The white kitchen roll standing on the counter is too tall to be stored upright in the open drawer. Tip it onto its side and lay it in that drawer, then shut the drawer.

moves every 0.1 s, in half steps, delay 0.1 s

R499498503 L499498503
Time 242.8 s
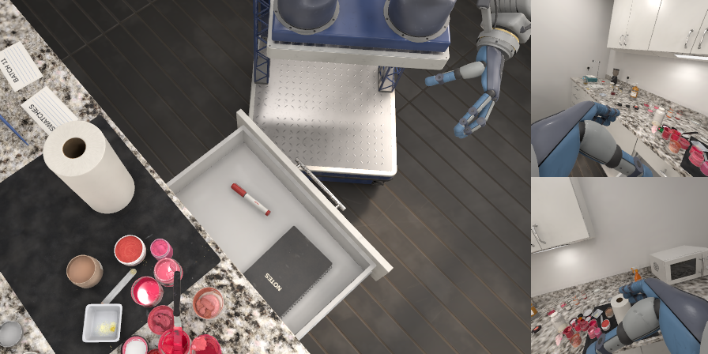C569 R480642398521545413403499476081t513490603i518589604m503590605r489590602e573624465 L583678350418546465464506593081t513510603i518411604m503411605r489410602e603615457

Lt500501500i500498500
Lt500507497i500492496m500495498r500498499
Lt500514493i500486492m500490494r500492496
Lt499517489i500481487m500483488r500488493
Lt500515488i500485489m500487490r500482488
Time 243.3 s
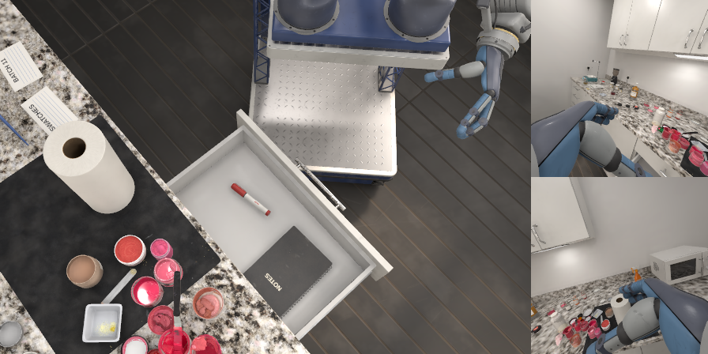C569 R480641398521545413403499476081t513490603i518589604m503590605r489590602e573624465 L583678350418546465464506593081t513519599i518403601m503404602r489405600e603615457

Lt500509492i500491491m500491493r500487490
Lm500494495
Lt500501498m500496497r500497496
Li500499499r500498498
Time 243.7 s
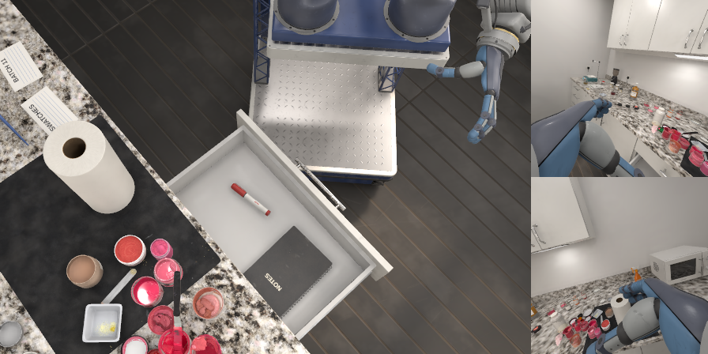C569 R480641398521545413403499476081t513490603i518589604m503590605r489590602e573624465 L583678350418546465464506593081t512531590i518391590m503391592r489390589e603615457

L487508498499502503500
L464520493498504505500
L438532487499506510500
L417538483498510513500
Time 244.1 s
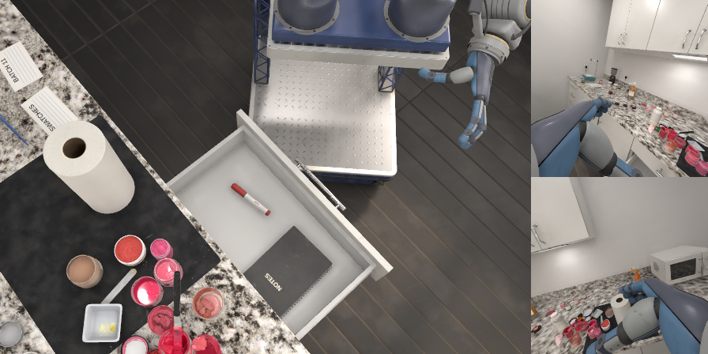C569 R480641398521545413403499476081t513490603i518589604m503590605r489590602e573624465 L578680349416543467466506594081t513531589i518390590m503390591r489389587e603614454

L406540480499510514500
L399536476499510514500
L397532476499510514500
L397530476499510514500
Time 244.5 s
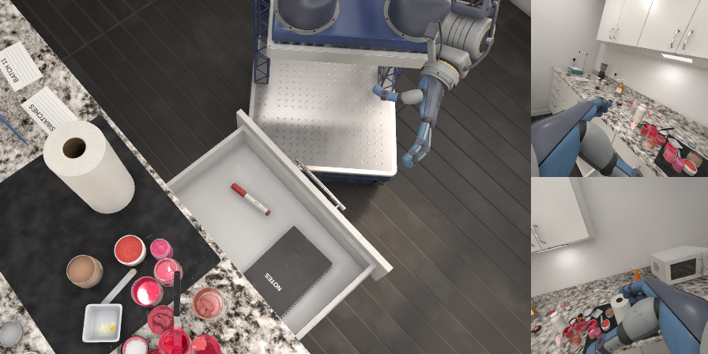C569 R480641398521545413403499476081t513490603i518589604m503590605r489590602e573624465 L557689344410534473473503596081t513531589i518390590m503390591r489389587e599615437

L395528477499510514500
L394528479498510513500
L393528482498508513500
L393528485500508512500
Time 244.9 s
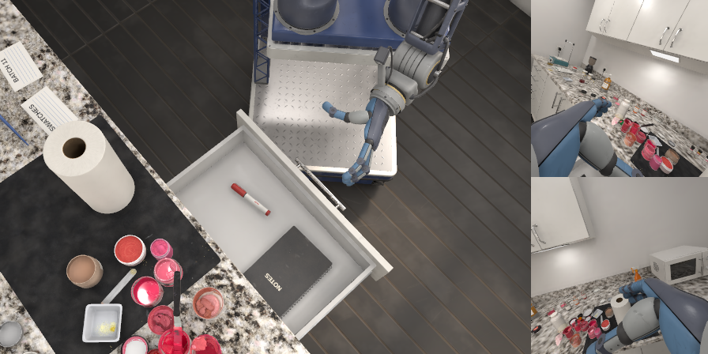C569 R480641398521545413403499476081t513490603i518589604m503590605r489590602e573624465 L534695339405525480480501598081t513531589i518390590m503390591r489389587e592620420

L395528488499508510500
L394530491499508510500
L393532494499508510500e438544450
L395534497499506510500
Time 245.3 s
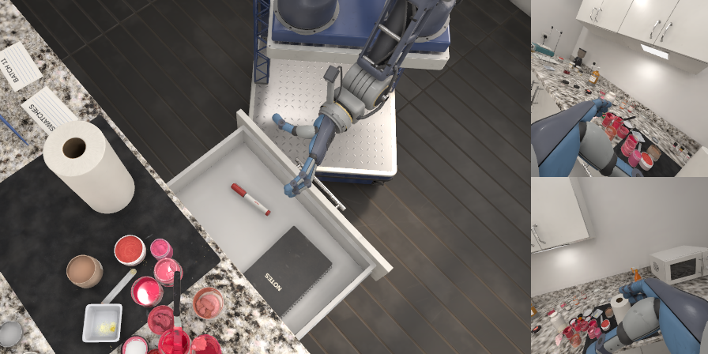C569 R479641398521545413403499476081t513490603i518589604m503590605r489590602e573624465 L510702337402517486486500599081t513531589i518390590m503390591r489389587e581628406

L395534502499506510500
L396536503499506510500
L398540507498506508500
L398542511499506507500
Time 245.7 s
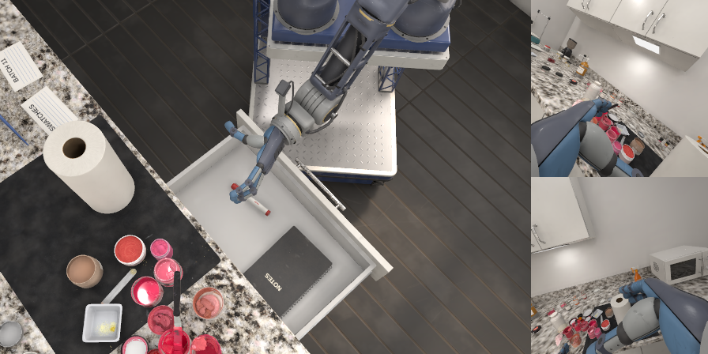C569 R479641398521545413403499476081t513490603i518589604m503590605r489590602e573624465 L487710337401510490490500600081t513531589i518390590m503390591r489389587e567639397

L398542514499506507500e433564483
L400544518499504507500
L405546519499504507500
L411546521499504507500
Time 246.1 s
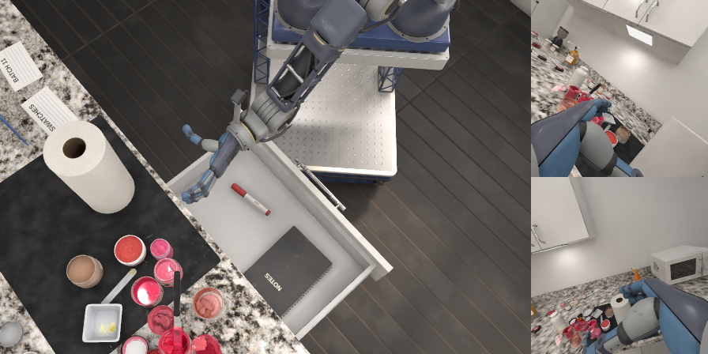C569 R479641398521545413403499476081t513490603i518589604m503590605r489590602e573624465 L465719340400504494494500600081t513531589i518390590m503390591r489389587e552653393

L424538520498504505500
L443530516500502504500
L466518512
hold
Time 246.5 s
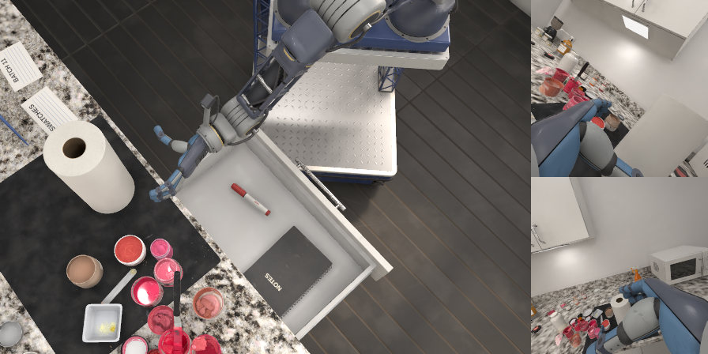C569 R479641398521545413403499476081t513490603i518589604m503590605r489590602e573624465 L450728344400500497497500600081t513531589i518390590m503390591r489389587e542666392

L499498503
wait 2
L501498502498502501500
L496498500
L477502497500500500500
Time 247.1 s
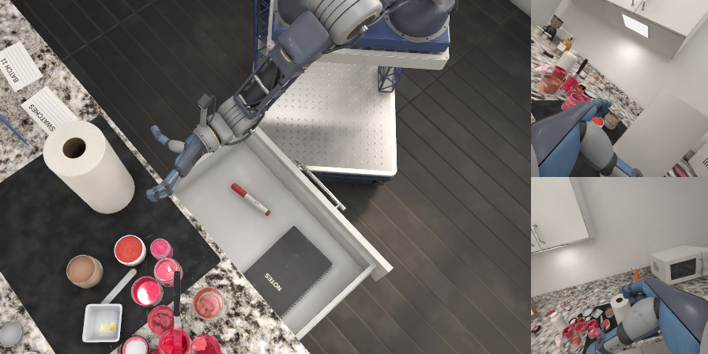C569 R479641398521545413403499476081t513490603i518589604m503590605r489590602e573624465 L449728344400500497497500600081t513531589i518390590m503390591r489389587e541668392

L453504494
L435506491
L431506491
L435502495e466546517
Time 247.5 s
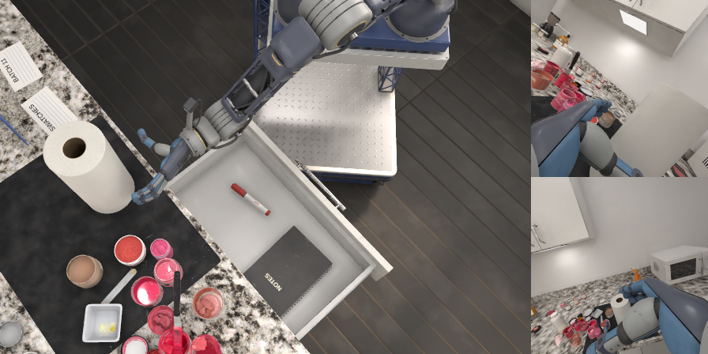C569 R479641398521545413403499476081t513490603i518589604m503590605r489590602e573624465 L440729342400500497497500600081t513531589i518390590m503390591r489389587e537674393

L443498497
L454498500
L463498500
L470498501
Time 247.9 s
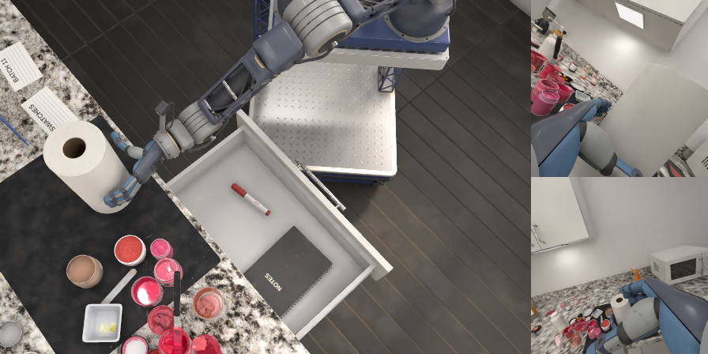C569 R479641398521545413403499476081t513490603i518589604m503590605r489590602e573625465 L427730341400500497497500600081t513531589i518390590m503390591r489389587e531683396

L476498502t500497504i500505504m500505504r500505504
L483496507t500496505
L491498508t500500501i500502502m500504504r500505504
L496498509t500502497i500498498m500504503r500505504
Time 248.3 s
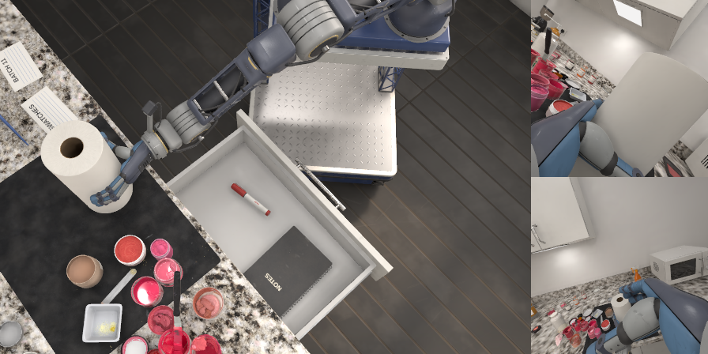C569 R479642398521545413403499476081t513490603i518589604m503590605r489590602e573625465 L421730341400500497497500600081t512529592i518393592m503393594r489392590e529688397

L496498509m500504504r500505504
L494496510t500501498m500503502r500505504
L494496510t500496503i500503503m500501500r500501500
L496496509t500491507i500506505m500501500r500502501
